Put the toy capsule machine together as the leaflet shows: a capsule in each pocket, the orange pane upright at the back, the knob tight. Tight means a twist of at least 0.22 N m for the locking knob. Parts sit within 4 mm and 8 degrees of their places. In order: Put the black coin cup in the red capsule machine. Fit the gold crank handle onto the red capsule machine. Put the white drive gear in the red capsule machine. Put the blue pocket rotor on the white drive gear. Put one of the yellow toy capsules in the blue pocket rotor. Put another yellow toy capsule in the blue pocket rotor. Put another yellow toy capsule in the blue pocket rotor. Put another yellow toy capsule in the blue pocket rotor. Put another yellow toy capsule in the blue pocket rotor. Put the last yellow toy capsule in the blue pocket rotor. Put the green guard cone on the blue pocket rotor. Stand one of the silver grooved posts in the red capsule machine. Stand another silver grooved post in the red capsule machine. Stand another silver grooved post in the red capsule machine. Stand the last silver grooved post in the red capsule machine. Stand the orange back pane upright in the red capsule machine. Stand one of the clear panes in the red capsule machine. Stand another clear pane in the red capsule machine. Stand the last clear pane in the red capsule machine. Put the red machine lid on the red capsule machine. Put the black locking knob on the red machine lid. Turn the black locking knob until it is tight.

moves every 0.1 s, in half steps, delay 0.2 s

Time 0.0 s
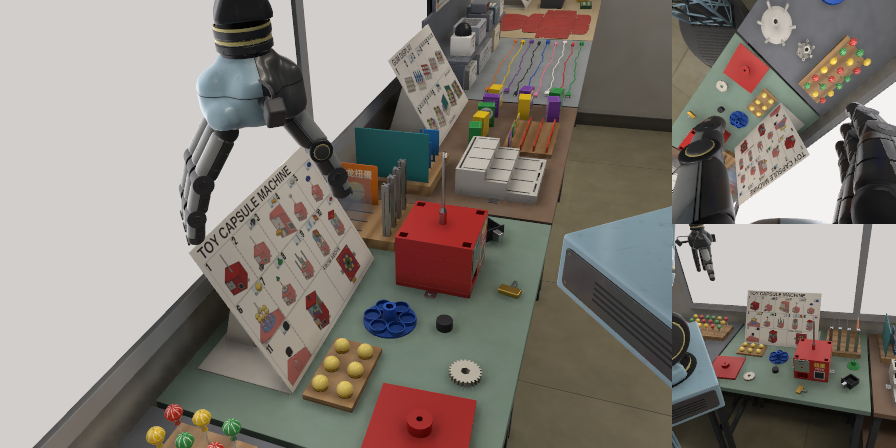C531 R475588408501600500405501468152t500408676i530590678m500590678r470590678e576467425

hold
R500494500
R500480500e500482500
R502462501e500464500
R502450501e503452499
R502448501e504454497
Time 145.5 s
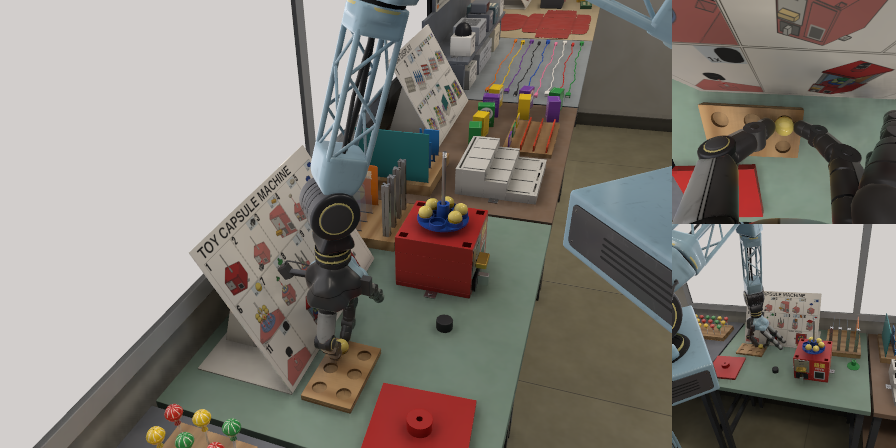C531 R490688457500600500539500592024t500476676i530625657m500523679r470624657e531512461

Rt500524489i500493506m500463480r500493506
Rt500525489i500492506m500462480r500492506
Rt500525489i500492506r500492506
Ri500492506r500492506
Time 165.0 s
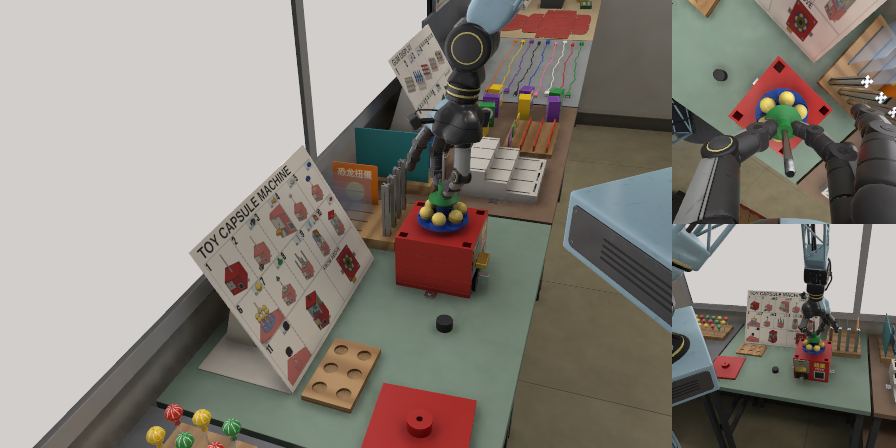C531 R544645517485599500471495596013t500481675i530595676m500518678r470597676e611480490

Rm500501500
R500500500t500499500
Rm500500499
Rt500497500m500502499
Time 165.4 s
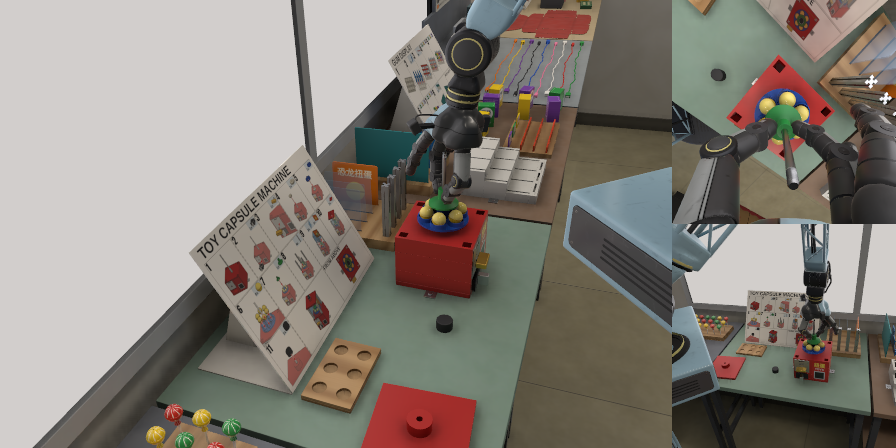C531 R544647516485599501471495596017t500479675i530595676m500520679r470597676e609480490

Rt500493500i500510495m500506499r500509495
Rt500490500i500519489m500509500r500516490
Rt500493500i500520488m500506500r500516490
Ri500518488r500516489
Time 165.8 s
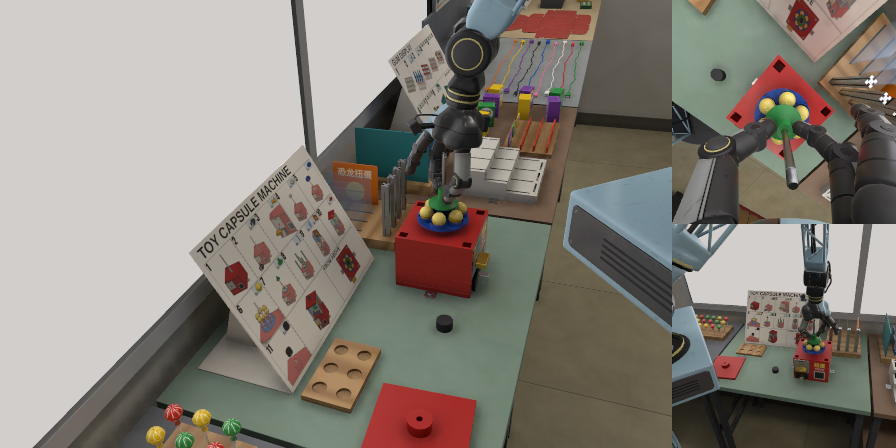C531 R544647516485599501471495596022t500477676i530597675m500522678r470598675e609480490

Rt500499500i500512491r500513490
Ri500508493r500510492
Ri500505496r500506495
hold
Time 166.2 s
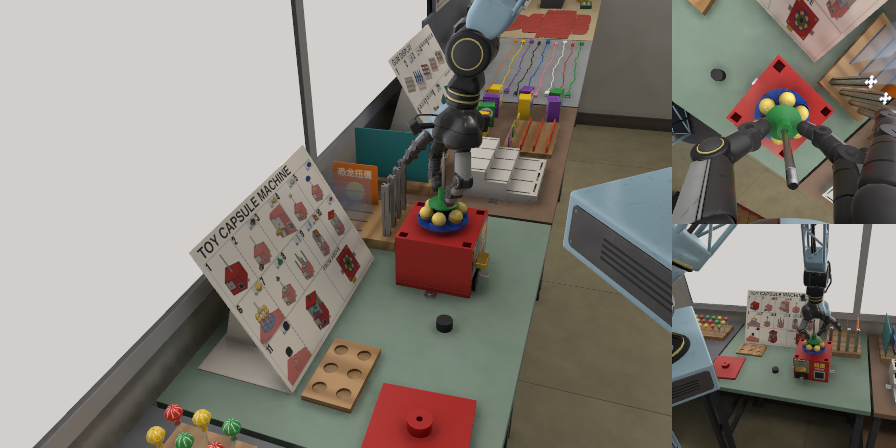C531 R544647516485599501471495596035t500470676i530620661m500528678r470618662e609480490

hold
R500472500t500503500m500497500r500501499e524488495
R494448499500498500500t500503499m500495499r500499500e532476484
R468452491501486498500t500511497i500497503m500483495r500495504
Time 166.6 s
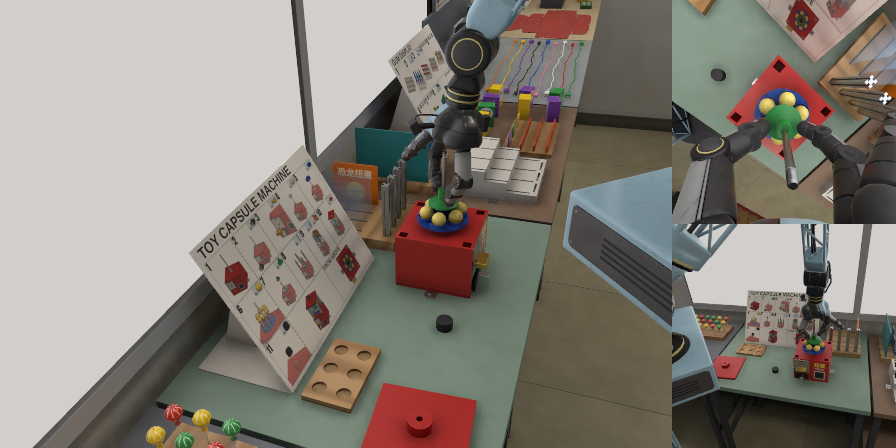C531 R544647516485599501471495596035t500470676i530625657m500528678r470624657e609480490

R434482483500472496500t500502500i500500499m500499500r500501499
R407514489501462494500t500505499i500499501m500493498r500500501
R411530503501458494500t500497502i500502498m500507503r500503498
R431530528503456495500m500505502
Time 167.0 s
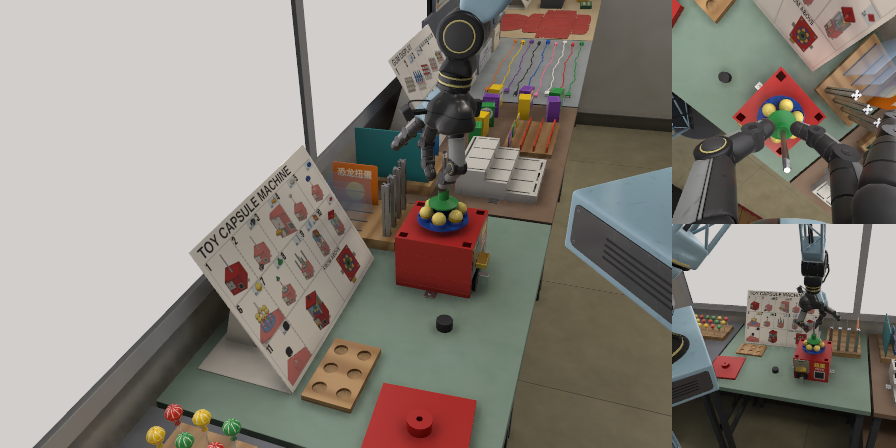C531 R538639515486599500462495592018t500476674i530623659m500517675r470622659e610478489

R452524553506454494500
R466520573506452494500i500502498e498566549
R474516579505450496500t500499500
R483516587506452497500
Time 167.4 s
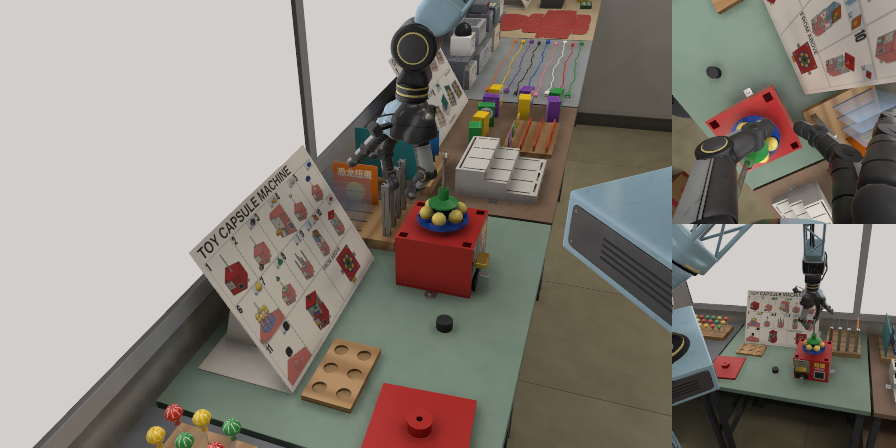C531 R523645520491600498435496576026t500474676i530622659m500523678r470625657e602489497

R486514586508452498500
R489510576508458498500
R494508563506468497500
R500504537504482497500
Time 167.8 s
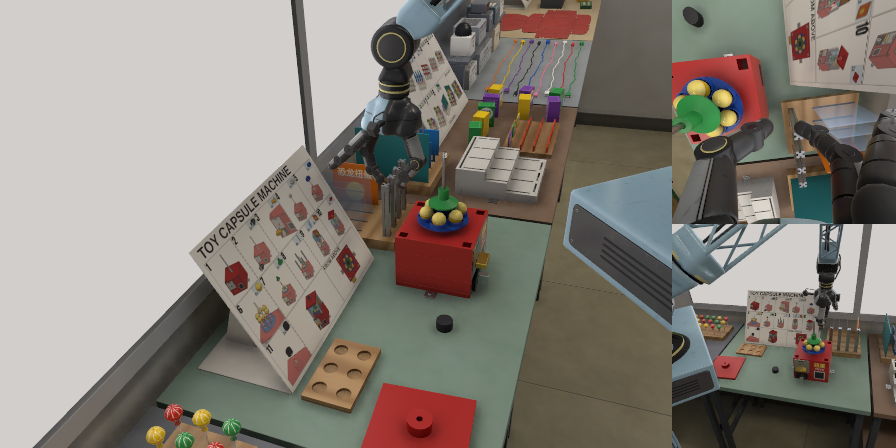C531 R519648537495600499413496548028t500473676i530623659m500524678r470625657e603503506

hold
R498500499502500501500
hold
R500500500
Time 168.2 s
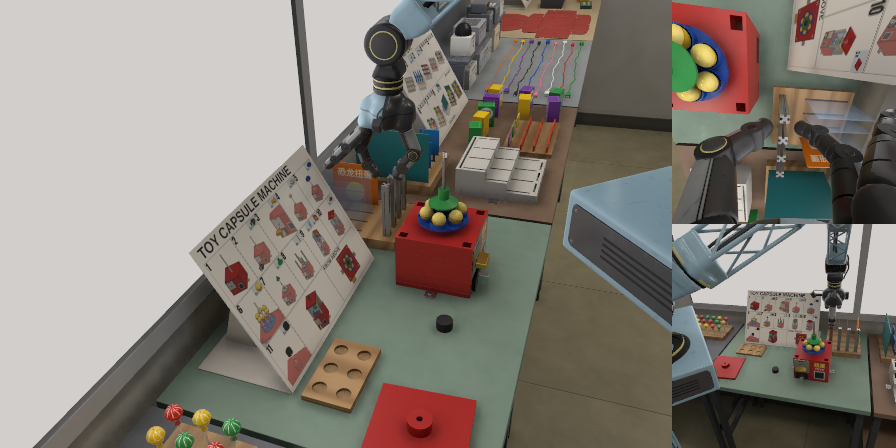C531 R518649545497600500406497534028t500473676i530623659m500524678r470625657e603508509

hold
hold
R499522502500502500500e498518508
R496544503500504500500e490530513
R496550503e489532512
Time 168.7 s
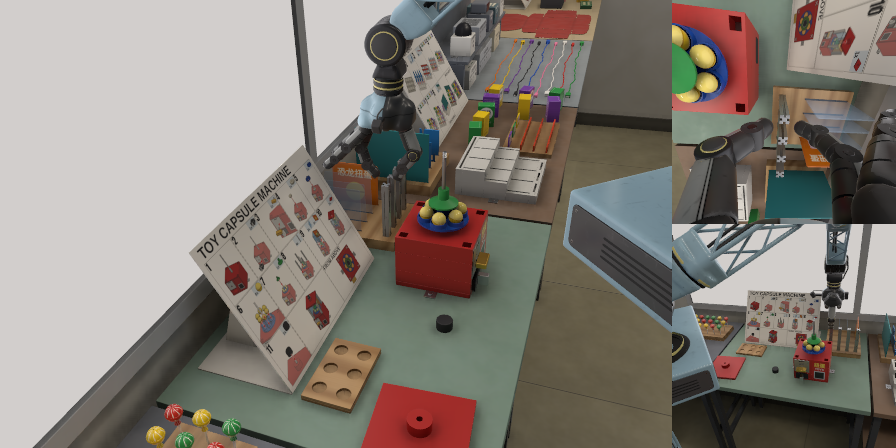C531 R518649545496600501406496535028t500473676i530623659m500524678r470625657e603508509

R496538503t500502500i500502498m500498500
R498524499502500501500t500505500m500495500
R498512499
Rt500505500m500495500
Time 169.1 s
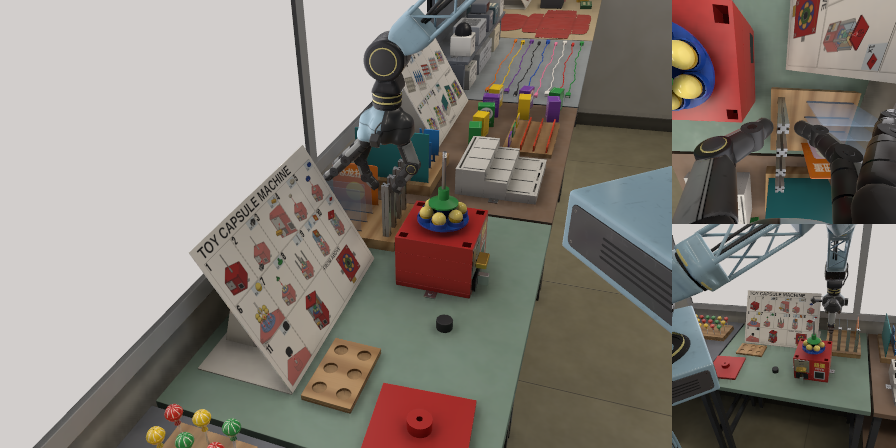C531 R517657546496600501407496536028t500473676i530623659m500524678r470625657e601514511

Rt500505500m500495500
Rt500505500m500495500
Rt500505500m500495500
Rt500504499m500494498
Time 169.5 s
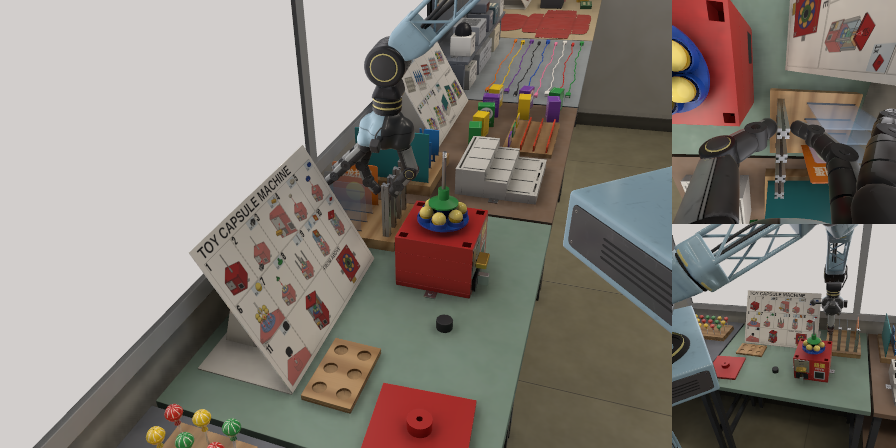C531 R517659546496600502407496536016t500479676i530622660m500518678r470625657e600515511

Rt500513494i500499500m500479490r500497503
Rt500522489i500496503m500466481r500493506
Rt500525487i500493506m500462478r500491508
Ri500494505r500492507
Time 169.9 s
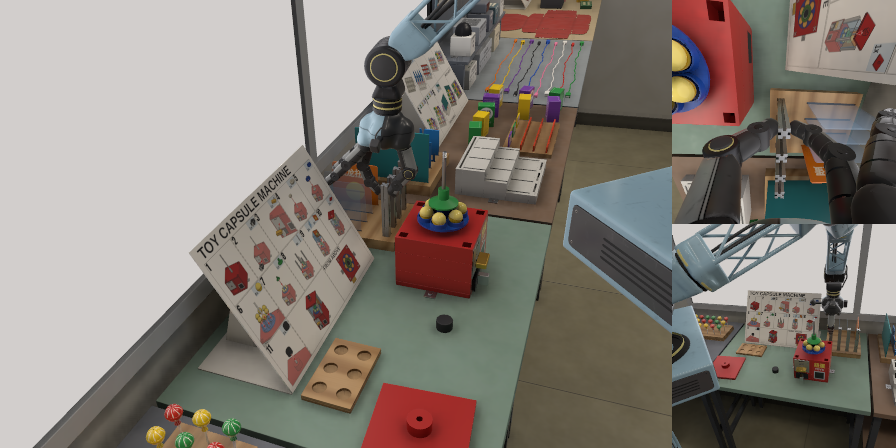C531 R517659546496600502407495536010t500482676i530619662m500516678r470623658e600515511

Ri500495503r500492506
Ri500496503m500462479r500492506
Ri500497502r500494504
Rt500523489r500495503
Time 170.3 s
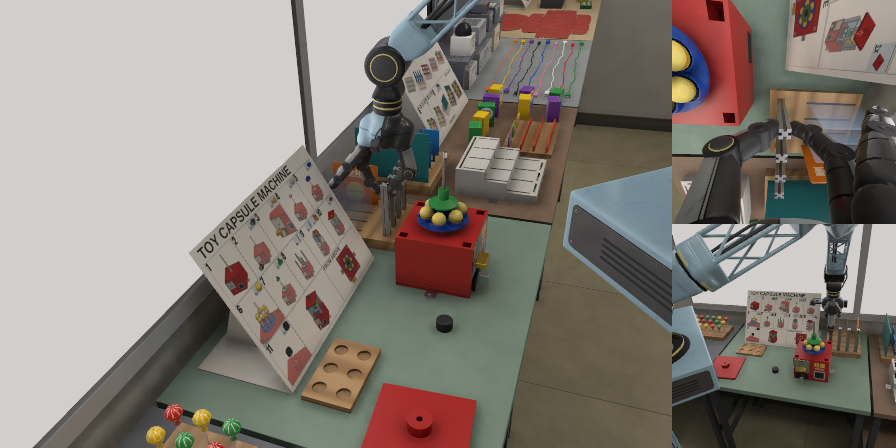C531 R517659546496600502407495536009t500483675i530609669m500515677r470613667e600515511

R502496501
R502478501r500496502
R501458498i500499501r500495503
R500438488501500498500r500494503
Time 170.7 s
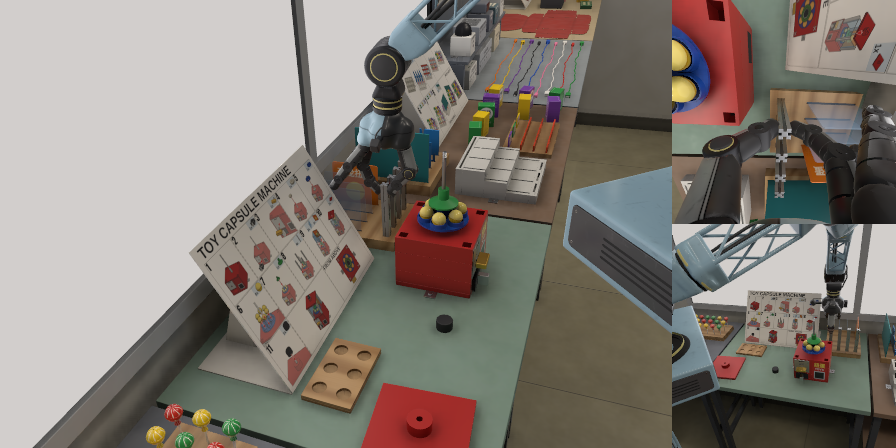C531 R517658546496600502407496536009t500483675i530608670m500515677r470607671e600514511

R499430477500500496500e507450476
R498420455501500494500i500500499r500496502e503436467
R501418434502500492500r500496502e499424456
R500416418502500492500
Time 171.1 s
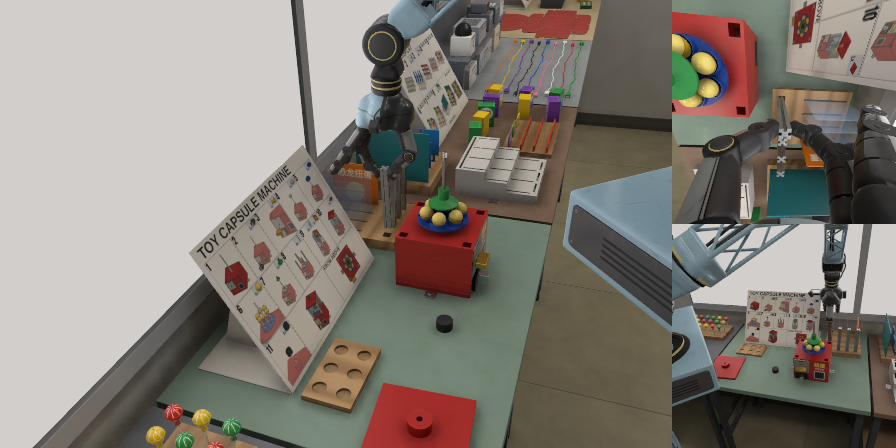C531 R517646543497600502407497536009t500483675i530606672m500515677r470601674e602506507

R503420412502500492500
R512428410502502492500
R524436408501502489500r500498501
R540446408501502489500e511432440
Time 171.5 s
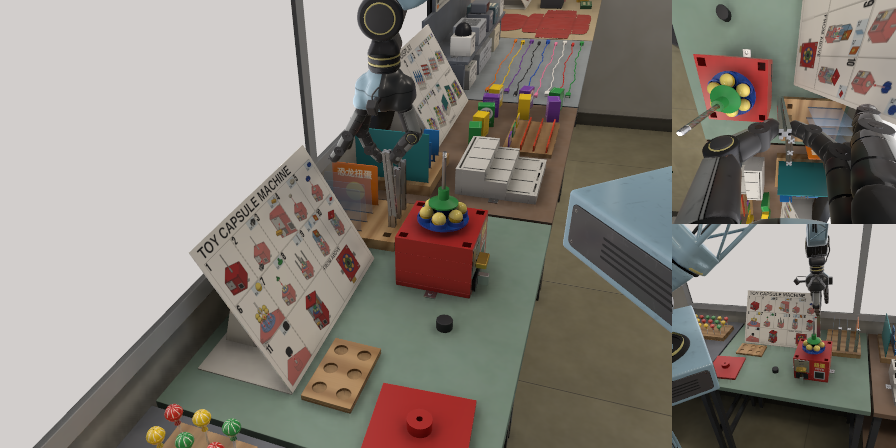C531 R518629526502600505407500536009t500483675i530602674m500515677r470597675e601490497

R555458410501500489500e519436442
R575474416501500489500e522440444
R585490422501502489500e519448446
R584514428502502488500e506464457
